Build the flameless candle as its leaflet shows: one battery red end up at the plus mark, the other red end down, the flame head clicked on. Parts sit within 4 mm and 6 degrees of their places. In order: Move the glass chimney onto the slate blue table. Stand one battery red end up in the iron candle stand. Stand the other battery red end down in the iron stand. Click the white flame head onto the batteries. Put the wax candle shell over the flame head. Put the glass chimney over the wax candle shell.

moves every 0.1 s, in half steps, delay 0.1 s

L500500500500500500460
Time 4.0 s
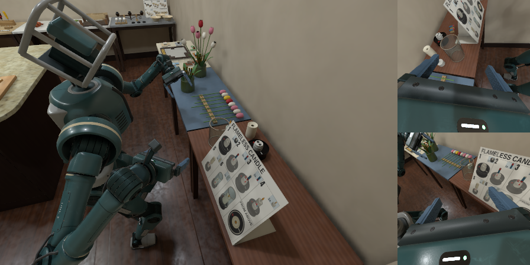C543 R483619355536548580592498460110e415643282 L483633481553554434415542467108e401656523

L510506487498498502460
L525514469495492505460
L538518447492484511460
L547520432488478514460
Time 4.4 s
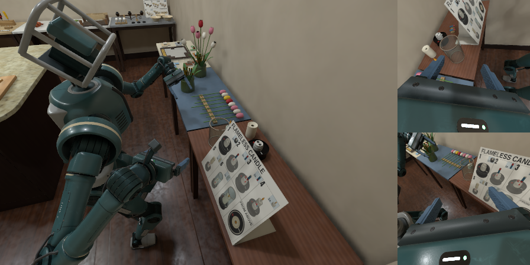C543 R483619355536548580592498460110e415643282 L488636475554554436416537461077e404657522

L552522425483474516460
L556526428483472518466
L557532432483470518500e550526453
L558540438485470516500e545530446
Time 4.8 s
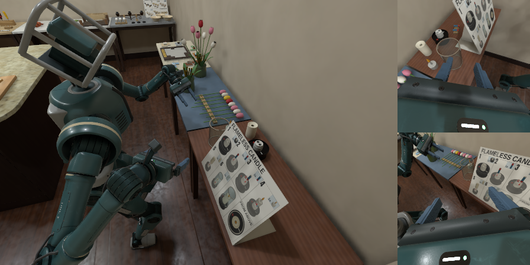C543 R483619355536548580592498460110e415643282 L499641460559554440422521441041e415661514

L557544444486470514500
L556546450488468514500
L553546460490470513500
L548542467490474511500
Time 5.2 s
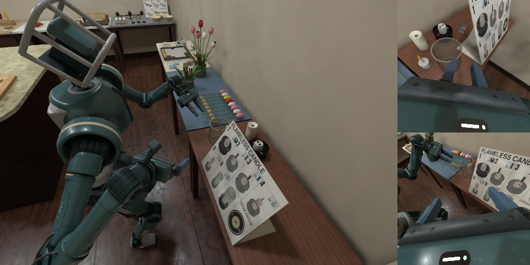C543 R483620355536548580592498460110e415643282 L513651448566556450436506423034e422666503

L538536474493480509500
L527528480495486507500
L518516491497492504500
L507506497
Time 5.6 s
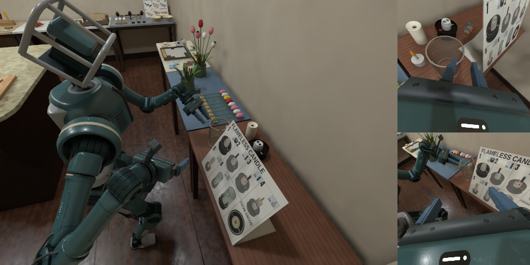C543 R483620355536548580592498460110e415643282 L518656445568557454443500418034e425669496

hold
hold
L502504498
L518516489500498500500
L536530477
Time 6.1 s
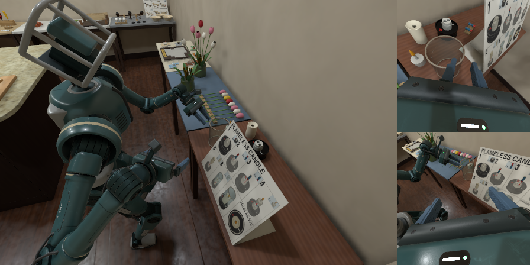C543 R483619355536548580592498460110e415643282 L518657444568557454444500417034e426669495

L545536470
L545538470
L536530475
L527524482
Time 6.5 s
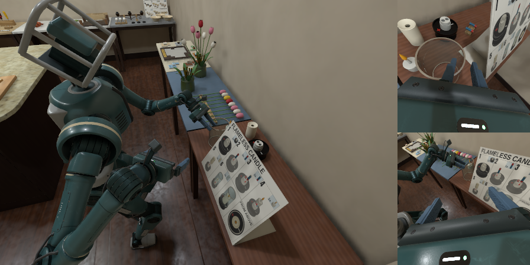C543 R483619355536548580592498460110e415643282 L527664438568557454444500417034e430669490

L518516491
L511508494
L505502497
hold
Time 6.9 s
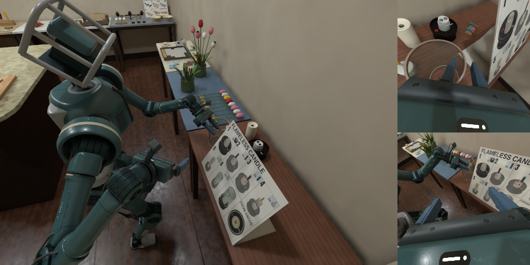C543 R483619355536548580592498460110e415643282 L531667436568557454444500417034e431669488

hold
L500500500500500500466
hold
hold
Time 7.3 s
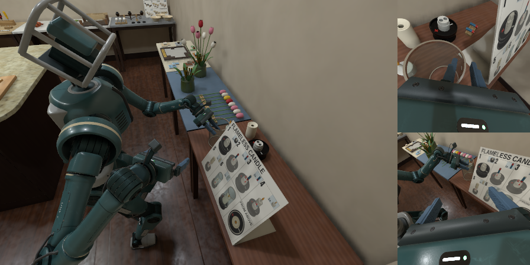C543 R483619355536548580592498460110e415643282 L531667436568557454444500417021e431669488

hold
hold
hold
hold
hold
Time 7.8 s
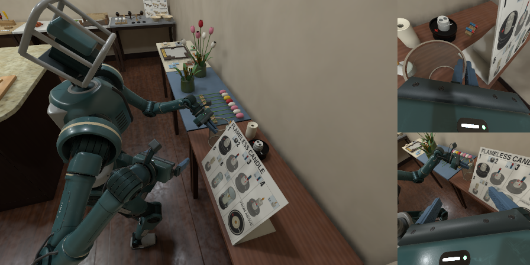C543 R483619355536548580592498460110e415643282 L531667436568557454444499417007e431669488

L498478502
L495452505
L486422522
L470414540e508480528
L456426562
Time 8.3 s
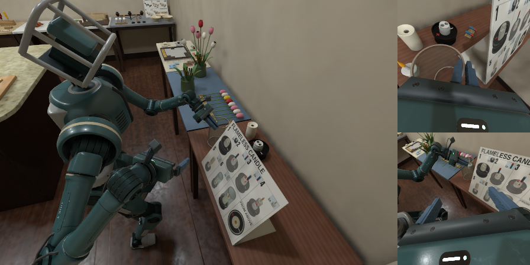C543 R483619355536548580592498460110e415643282 L528654440568557454444500417009e434666491

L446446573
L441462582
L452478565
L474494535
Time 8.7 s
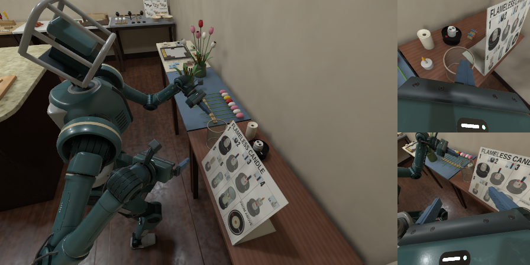C543 R483619355536548580592498460110e415643282 L517645454569557454444501417000e427664502

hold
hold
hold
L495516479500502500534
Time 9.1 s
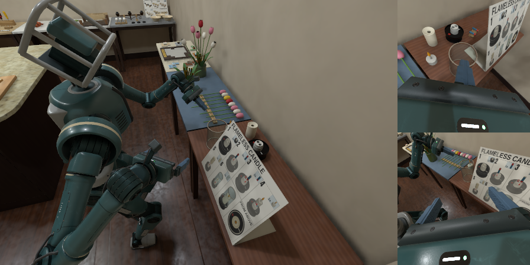C543 R483620355536548580592498460110e415643282 L516645456568557454444500417000e426664503

L492534458500506500500
L488546444498510502500
L490544444498512502500
L499536455500510500500
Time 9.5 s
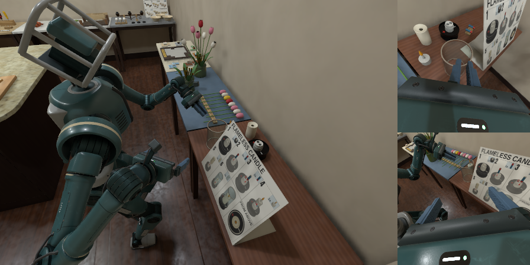C543 R483619355536548580592498460110e415643282 L514653446565557450439499421027e424668499

L507526471500506500500
L506514487
hold
L500500500
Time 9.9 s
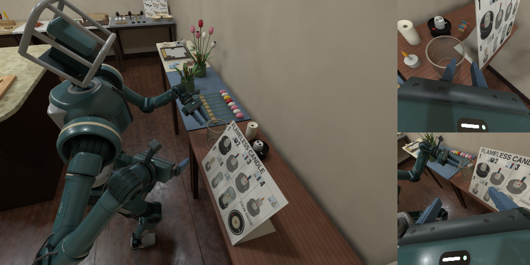C543 R483619355536548580592498460110e415643282 L515656443564557448437499422034e424669497

hold
L502502498
L516516486
L533530473
L542536466
L542536466
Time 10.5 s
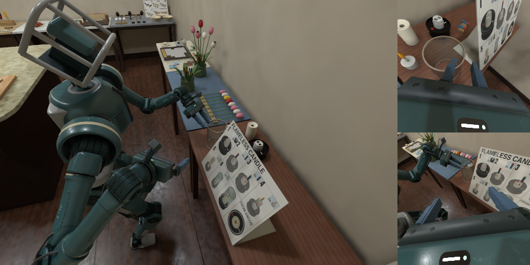C543 R483619355536548580592498460110e415643282 L519660439563557448437499422034e427669493

L533532473500500498500
L525524480
L516514488
L509508493
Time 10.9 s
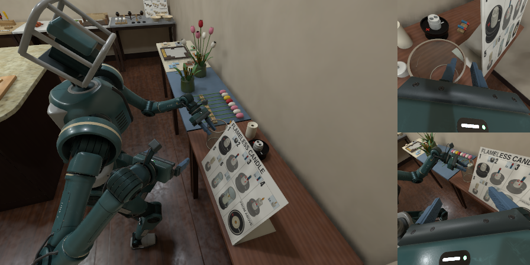C543 R483619355536548580592498460110e415643282 L526667433564557448437499423034e430670489

hold
hold
L500500500500500500466
hold
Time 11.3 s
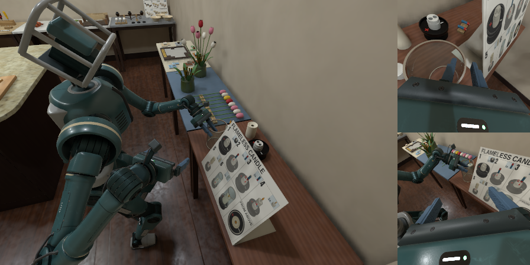C543 R483619355536548580592498460110e415643282 L527667433564557448437499422032e430670489

hold
hold
hold
hold
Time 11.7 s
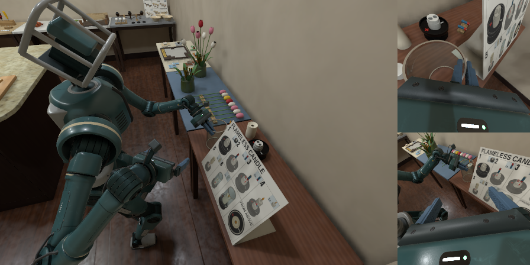C543 R483619355536548580592498460110e415643282 L527667433564557448437499423008e430670489

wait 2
L500488500
L500474502
L497454508e512490502
L487442520502498498500
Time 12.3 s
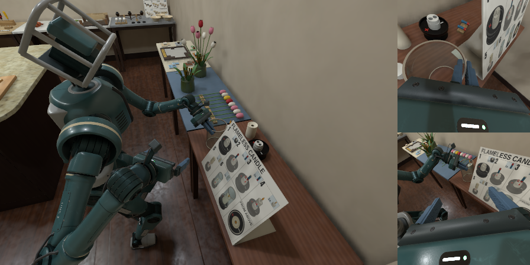C543 R483620355536548580592498460110e415643282 L527664433563557448437499422008e432668489

L471442546
L457450572500496498500
L446466589
L443478592500496498500e443502556
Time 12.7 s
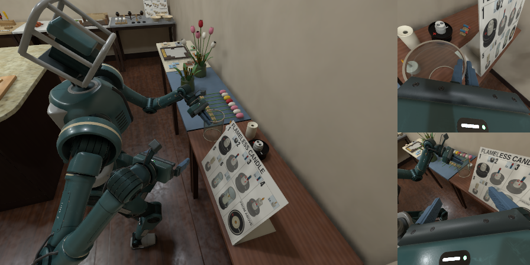C543 R483620355536548580592498460110e414643282 L520653444565557449439499421008e427667498

L443488592
L441496592502496500500
L441500596502496500500
L441504594500496498500e416496544
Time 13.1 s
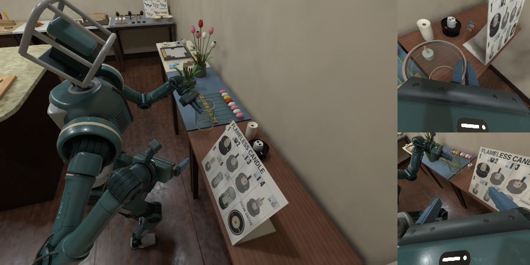C543 R483619355536548580592498460110e415643282 L507652463566557451441499419008e412666510

L443512594500496498500e412498533
L444522589e411496525
L457538572502496500500
L470550548
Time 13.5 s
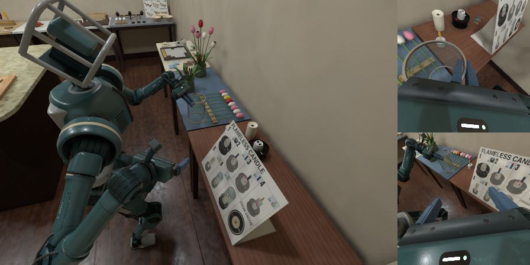C543 R483619355536548580592498460110e415643282 L495656483568557453443500418008e395666515

L486550524
L495536507
L498518500
hold
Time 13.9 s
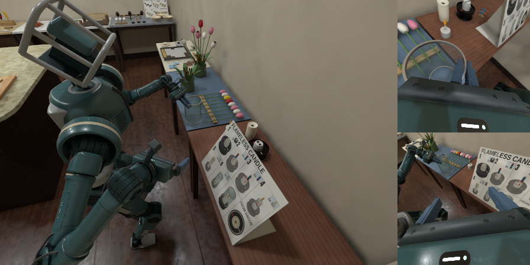C543 R483619355536548580592498460110e415643282 L493664486568557453443500418008e389667513

hold
hold
L500502500
L500506500
L500510500
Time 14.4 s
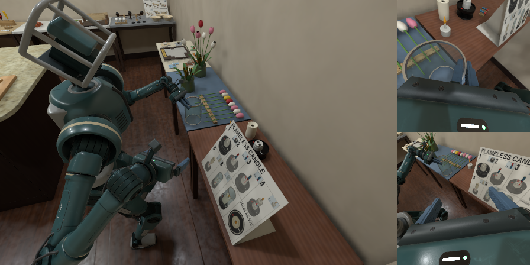C543 R483620355536548580592498460110e415643282 L493665486568557453444500417008e389667513

L500510500
L500510500
L498508500
L498504502
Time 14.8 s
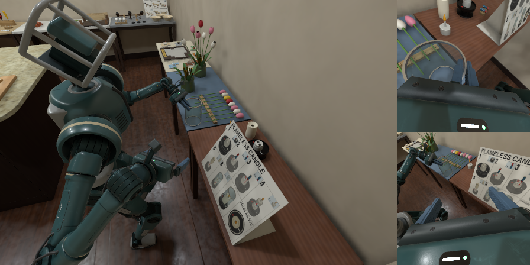C543 R483619355536548580592498460110e415643282 L493667486568557454444500417008e388668513

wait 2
L500498500
hold
L500498500500500498500
hold
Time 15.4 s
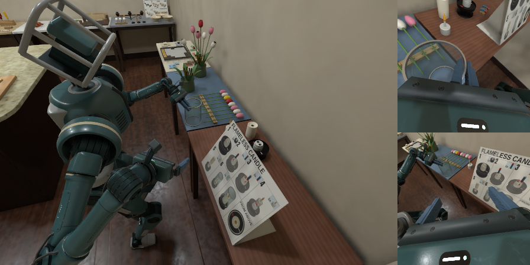C543 R483620355536548580592498460110e415643282 L493667486568557453444500417008e388668513

hold
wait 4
L500500500500500500522
hold
hold
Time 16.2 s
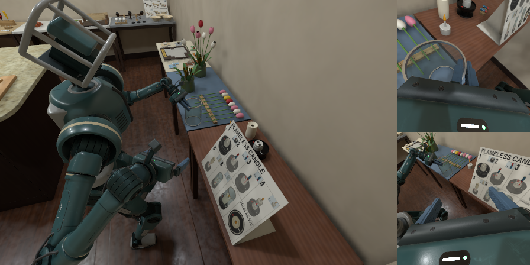C543 R483619355536548580592498460110e415643282 L493667486568557453444500417015e388668513

hold
hold
hold
L493494505
L480486513
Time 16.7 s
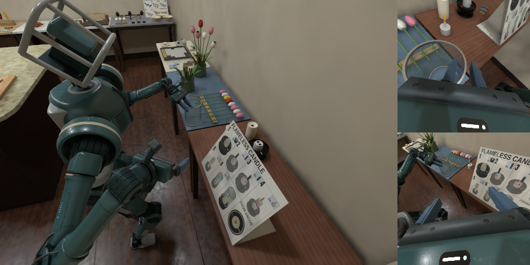C543 R483620355536548580592498460110e414643282 L493667486568557453444500417030e387668513

L466470525
L454454535
L467434542502500502500
L498420542503500505500
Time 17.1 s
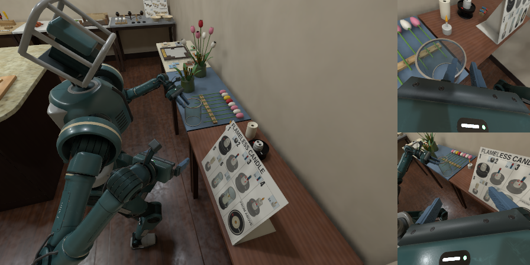C543 R483619355536548580592498460110e415643282 L485660492568557454444500417030e382663518

L528414543503500505500
L546418545503498505500
L551422550503498505500
L552426557503500505500
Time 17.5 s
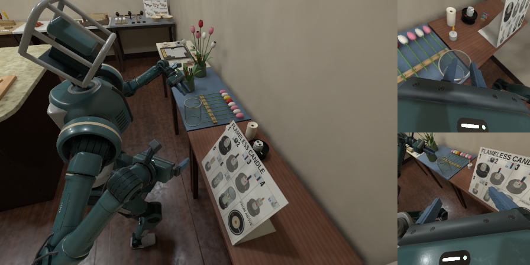C543 R483619355536548580592498460110e414643282 L491642501566560456444500417030e396651527

L546430556503500505500
L535436546503498505500
L523444532
L512458516
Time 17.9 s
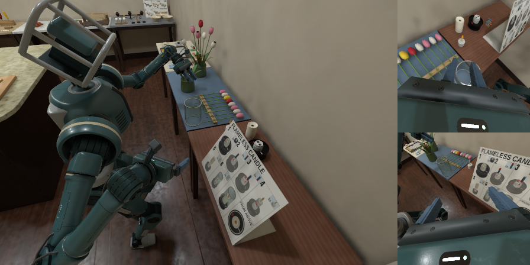C543 R483619355536548580592498460110e414643282 L500628511564564457444500417030e409641530

L505474507502500500500
L502488500
hold
L500500500
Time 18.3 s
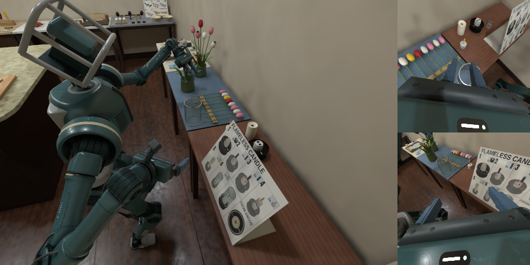C543 R483620355536548580592498460110e414643282 L501623513564564457444500417030e411639531

hold
Le493494505
Le475476516
L500500502e460458526
Le457448528
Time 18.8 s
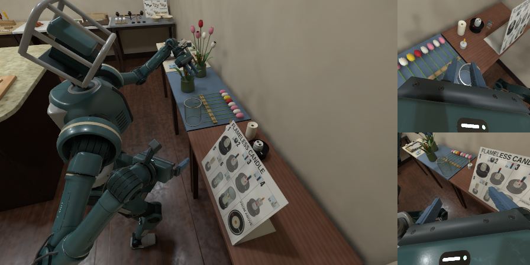C543 R483619355536548580592498460110e415643282 L501623513564564457444501417030e407634534

L498502502e462450523
L498500502e465450519
L498500502e469450516
L499500504498498500500e472456512
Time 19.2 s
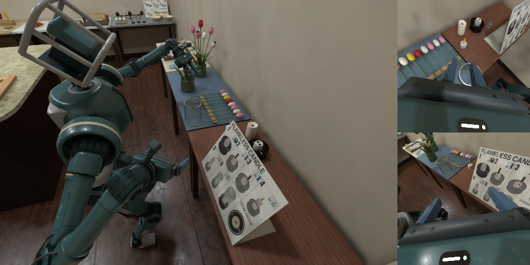C543 R483620355536548580592498460110e415643282 L501623513563564457443501418030e399623538

Le478460509
L500500502e485466506
Le483464505
Le487466504
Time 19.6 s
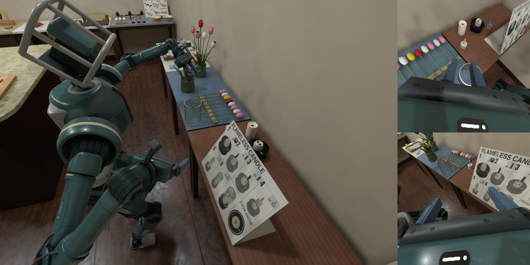C543 R483619355536548580592498460110e414643282 L501623513564564457444500417030e396615539

L498500502e485470504
Le490474502
Le491476503
Re496498499 Le492474501
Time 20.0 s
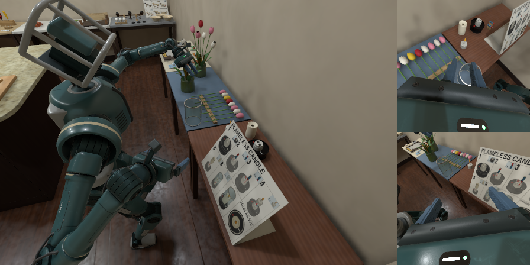C543 R483619355536548580592498460110e414642282 L501623513564564457444500417030e393610540

Re500500498 L500500502e492474501
L500500502e492478499
Re500500498 Le494478499
Le492476499
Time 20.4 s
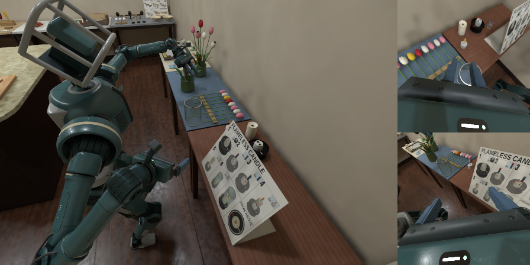C543 R483619355536548580592498460110e414642282 L501623513564564457444500417030e392604540

Re502504500 Le494476499
Le496474497
Le494476497
Le494476497
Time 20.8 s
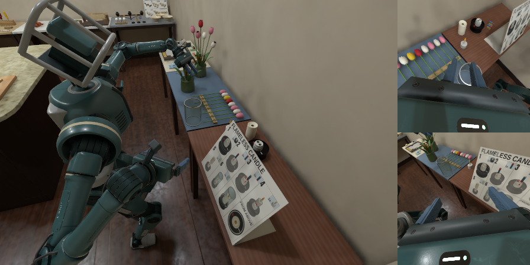C543 R483620355536548580592498460110e414643282 L501623513563564457444500417030e391599539

L500500502
L500500502
hold
hold
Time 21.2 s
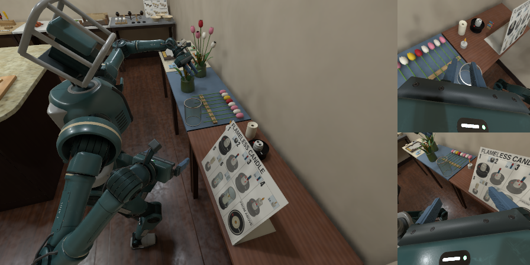C543 R483619355536548580592498460110e414643282 L501623513563564457444500417030e391597539

hold
B501500497
B503500489
B506499478
B509498467
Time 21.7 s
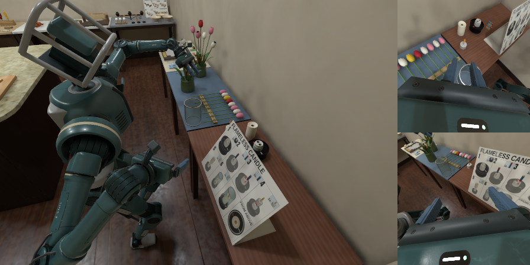C543 R483619352538548579590498457110e412643282 L505623510562564455441500419030e396598539

B512498457
B515498448
B517498440
B519497433
